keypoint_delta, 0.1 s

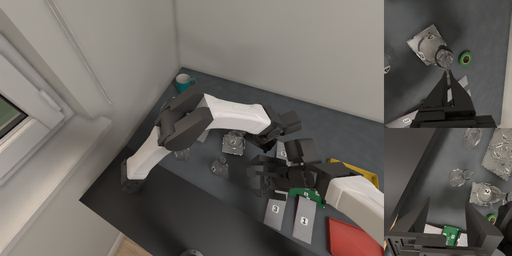R 185 568 177, -35 90 25, 13 -21 97, 75. L 228 602 360, 22 91 35, 54 -42 73, 6. Camera 1493, 0 84 54, 100 0 0

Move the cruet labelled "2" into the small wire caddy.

R500500500 L500508500498501498504497507
